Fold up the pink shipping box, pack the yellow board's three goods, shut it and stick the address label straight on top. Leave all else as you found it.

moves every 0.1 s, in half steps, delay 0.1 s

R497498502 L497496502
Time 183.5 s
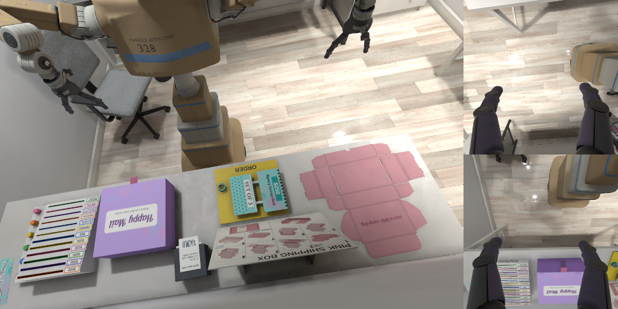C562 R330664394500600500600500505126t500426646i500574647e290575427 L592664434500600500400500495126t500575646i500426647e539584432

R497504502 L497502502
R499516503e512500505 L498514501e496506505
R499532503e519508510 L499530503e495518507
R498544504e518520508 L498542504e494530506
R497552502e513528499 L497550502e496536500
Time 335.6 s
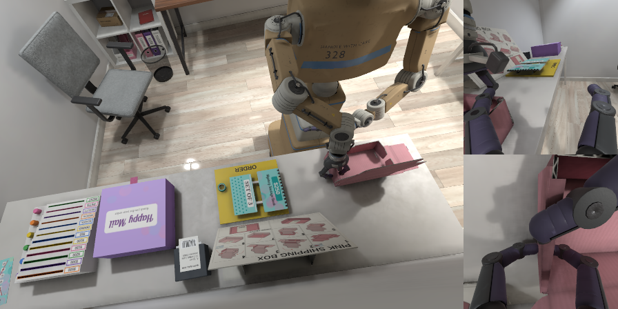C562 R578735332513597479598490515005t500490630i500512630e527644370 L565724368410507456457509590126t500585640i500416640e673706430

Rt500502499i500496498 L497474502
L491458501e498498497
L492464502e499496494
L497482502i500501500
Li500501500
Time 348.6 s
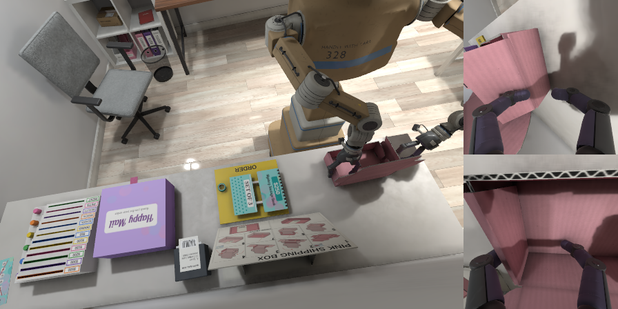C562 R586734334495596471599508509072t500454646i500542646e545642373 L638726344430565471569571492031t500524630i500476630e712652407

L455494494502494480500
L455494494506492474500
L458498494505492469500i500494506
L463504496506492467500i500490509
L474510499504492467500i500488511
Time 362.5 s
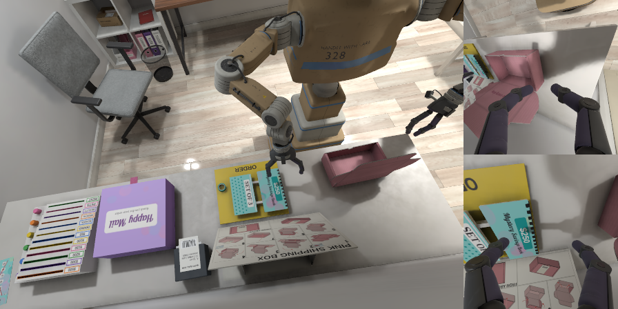C562 R520714327510593465600491504107t500438646i500562647e477633389 L649702361454583470587549501026t500524645i500481645e722632417

R434526462469484518500
R469512486 Lt500499500
R493500500495498503500
hold
R501498502
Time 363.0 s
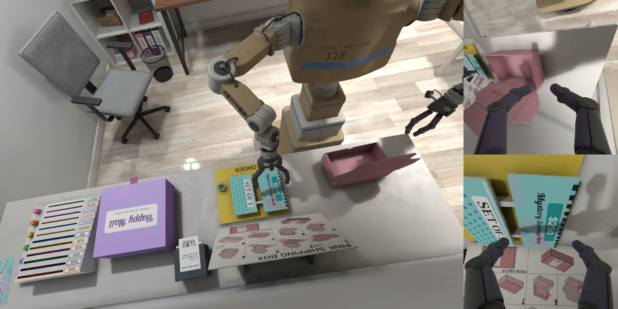C562 R511718322505588453599500512107t500438646i500562647e472636392 L649702361454583470587549501031t500524646i500477646e722632417

R500514500
R497534499
R495538499
R496530500
R498530501
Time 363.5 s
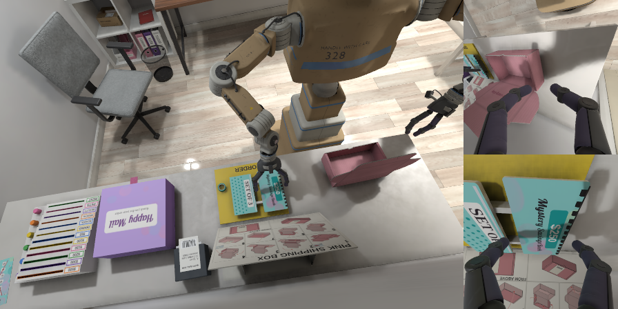C562 R510726321505588453599500512107t500438646i500562647e473640391 L649702361454583470587549501031t500524646i500477646e722632417

R501530502
R499524503
hold
hold
hold
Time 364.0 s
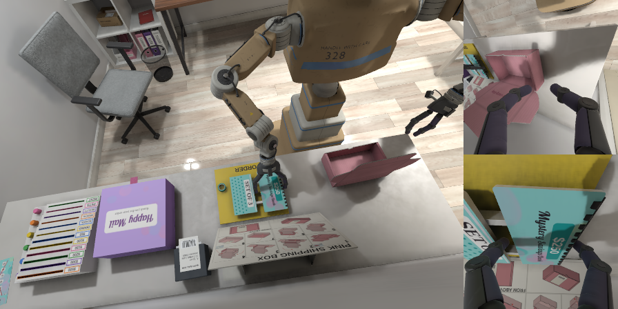C562 R510731321505588453599500512107t500438646i500562647e474643391 L649702361454583470587549501031t500524646i500477646e722632417

hold
Rt500503500i500498500
Rt500506500i500488500
Rt500510500i500489500
Rt500503501i500496501
Rt500506501i500493501
Rt500508501i500487501
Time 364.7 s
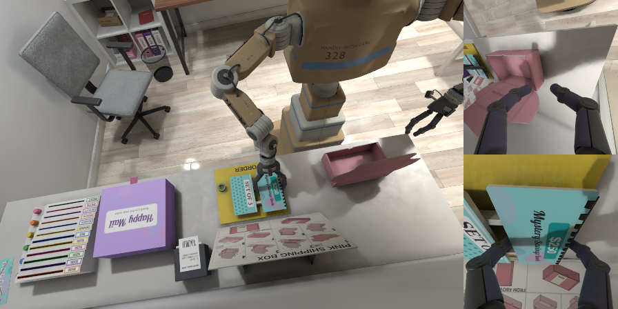C562 R510731321505588453599500512094t500444646i500555647e474642391 L649702361454583470587549501031t500524646i500477646e722632417

hold
Rt500510500i500486500
Rt500511500
R502484503
R504466502i500486500
R507444505e500470500
R511428507
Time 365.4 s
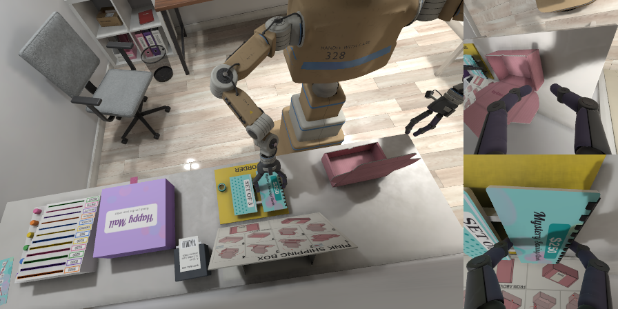C562 R510726321505588453599500512091t500446646i500554647e473639392 L649702361454583470587549501031t500524646i500477646e722631417

R517420509
R518420511500498500500
R532442519500474500500
R550470531500442500500
R560488537500422500500
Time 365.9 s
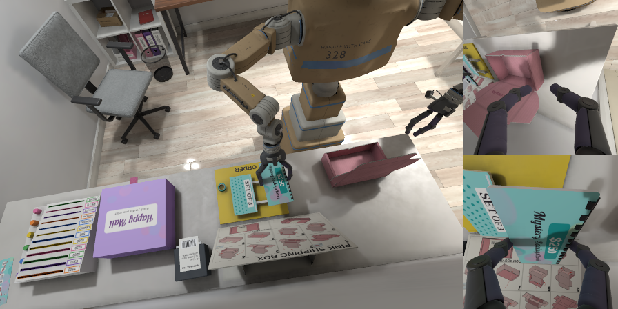C562 R517709325511588454597500525091t500446646i500554647e471633394 L649702361454583470587549501031t500524646i500477646e722631417

R564492539500414500500e501494502
R567492540502414499500
R569490539500412500500
R569492539500412500500
R569492539500414500500
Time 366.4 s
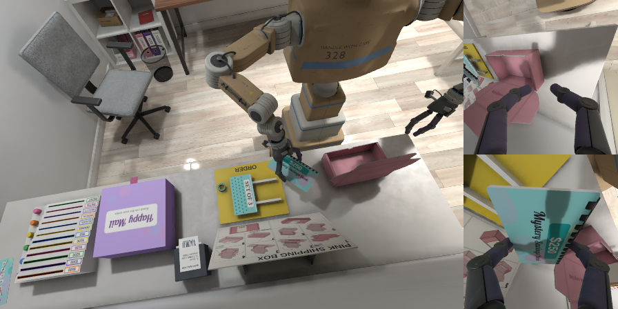C562 R535708335540588475552501586091t500446646i500554647e473631392 L649702361454583470587549501031t500524646i500477646e722631417

R573494534501424502500
R581498529499438503500
R596506523499458505500e579488448
R608510516496476509500e590490448
R613512511495488512500e599492452
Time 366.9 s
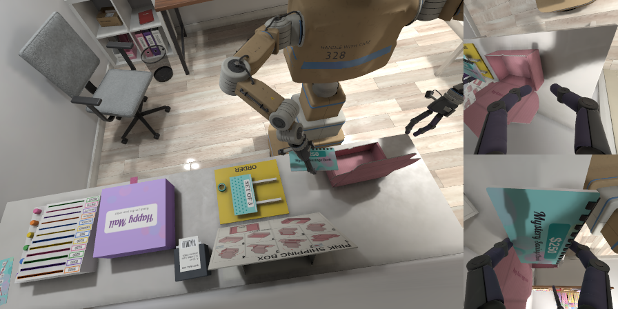C562 R557708343544590500498501600091t500446646i500554647e491628379 L649702361454583470587548501031t500524646i500477646e722631417

R614512510495492512500
R612512510495492512500
R614514510494490510500
R613514511494490510500
R611512512494490510500
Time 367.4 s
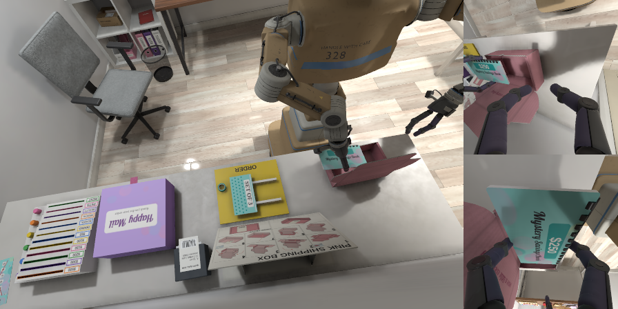C562 R588713344534594500488504599091t500446646i500554647e522628371 L649702361454583470587549501031t500524646i500477646e722631417

R577508509497494506500
R535502505
hold
hold
hold
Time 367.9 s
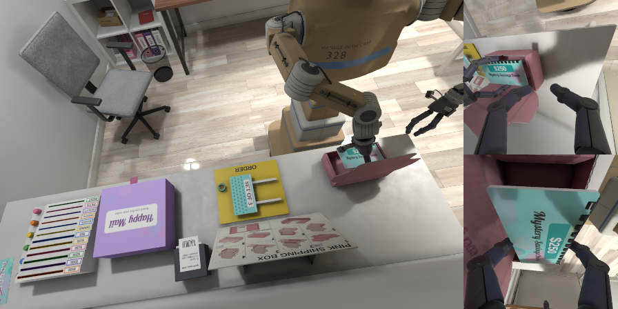C562 R601715345530596500484505599091t500446646i500554647e534629372 L649702361454583470587549501031t500524646i500477646e722631417

hold
hold
R495496503
hold
hold
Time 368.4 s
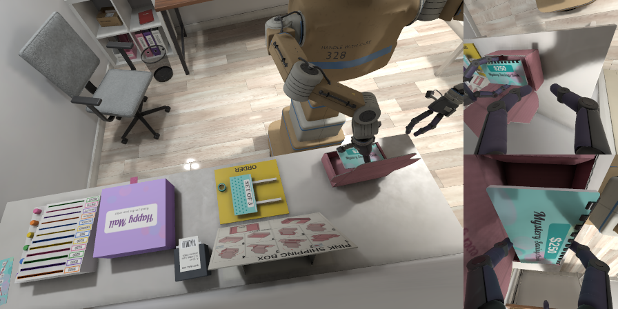C562 R601715345530595500484505599091t500446646i500554647e534629372 L649702361454583470587549501031t500524646i500477646e722631417

hold
R500516496502500511500
R504532491501500518500
R505538493500500516500
R501536495500500512500
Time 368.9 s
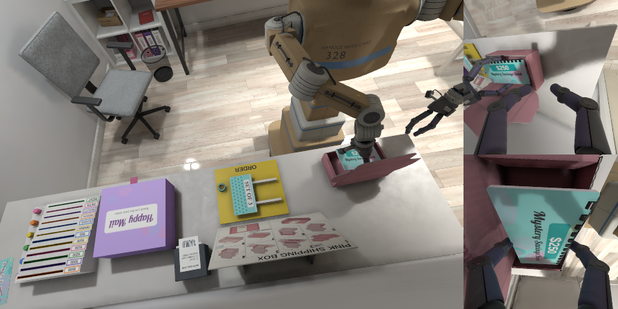C562 R601719344522598500484503599091t500446646i500554647e543632373 L649702361454583470587549501031t500524646i500477646e722631417

R497536499
R497534499
R497530502
R498524504500500500500
hold
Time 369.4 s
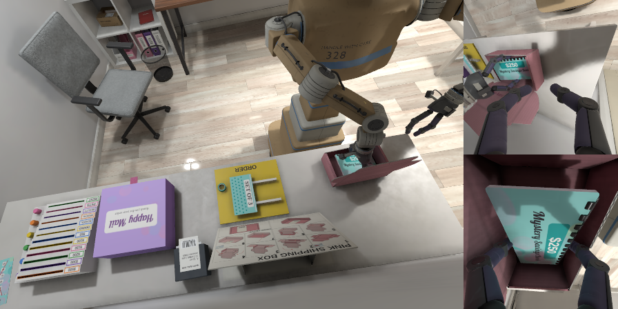C562 R601728343519598501484502599091t500445646i500553647e548637374 L649702361454583470587549501031t500524646i500477646e722631417

hold
R498504504
hold
hold
R495498503t500505500i500493500
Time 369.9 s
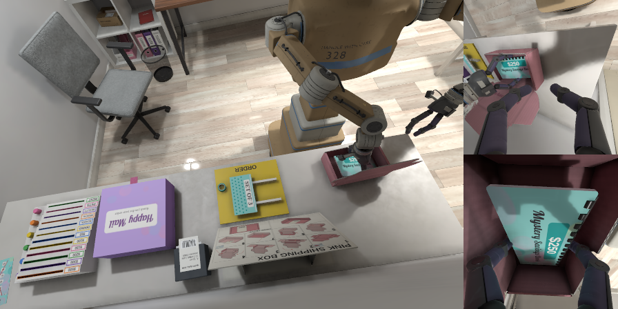C562 R601730343518598501484502599091t500445646i500553647e548638374 L649702361454583470587549501031t500524646i500477646e722631417

R493498504t500499500i500500499
Rt500498500i500502500
Rt500496500i500505500
Rt500495500i500507500
Ri500508500
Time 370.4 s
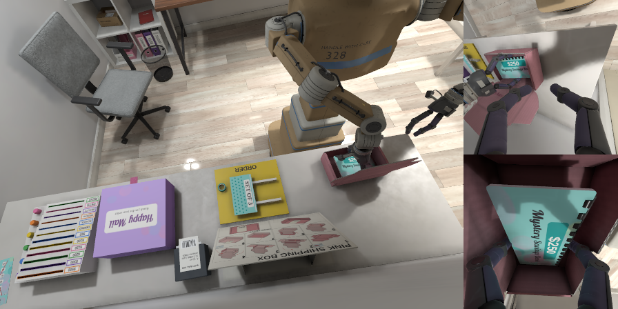C562 R601730343518598501484502599094t500443646i500554647e547638374 L649702361454583470587549501031t500524646i500477646e722631417

Ri500508499
Rt500495499i500509498
Rt500505499i500506498
Ri500505498
Rt500505500i500504499
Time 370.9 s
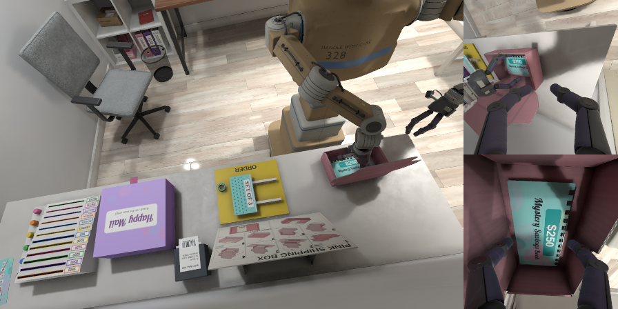C562 R601730343518598501484502599091t500447646i500555647e547638374 L649702361454583470587549501031t500524646i500477646e722631417

Rt500502500
hold
Rt500501500
Rt500498500i500499500
Rt500502500i500494500
Ri500494500
Rt500503500i500495500
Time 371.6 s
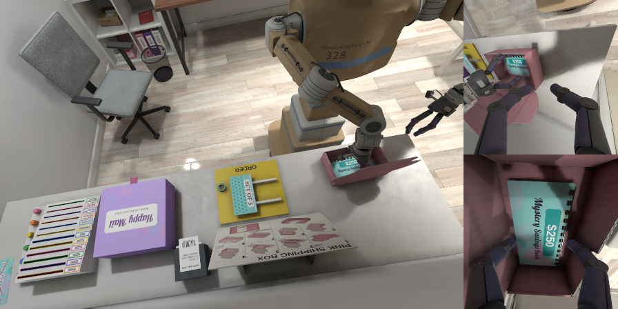C562 R601730343518598501484502599084t500450646i500551647e547638374 L649702361454583470587549501031t500524646i500477646e722631417

Rt500504500i500496500
Ri500496500
R497496502t500504500i500496500
Ri500496500
Rt500496500i500502499
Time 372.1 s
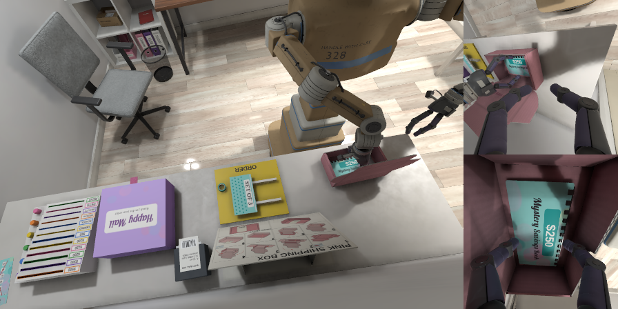C562 R601730343518598501484502599072t500456646i500545647e547638374 L649702361454583470587549501031t500524646i500477646e722631417

hold
Rt500494499
Ri500502500
R498482504
R495466503i500503500
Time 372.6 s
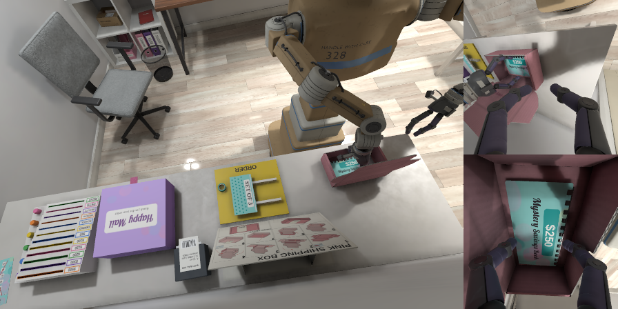C562 R601729343518598501484502599078t500451646i500545647e547637374 L649702361454583470587549501031t500524646i500477646e722631417

R495470503i500503500
hold
Rt500501501i500501500
Rt500502501i500499500
R494482506
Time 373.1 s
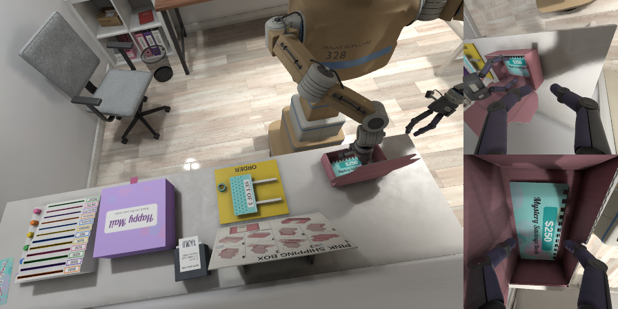C562 R601725343518598501484502599081t500450646i500548647e546635374 L649702361454583470587549501031t500524646i500477646e722631417

R485448511
R468428512499506498500
R447430512498516497500
R423450507497530495500
R398470499497546490500
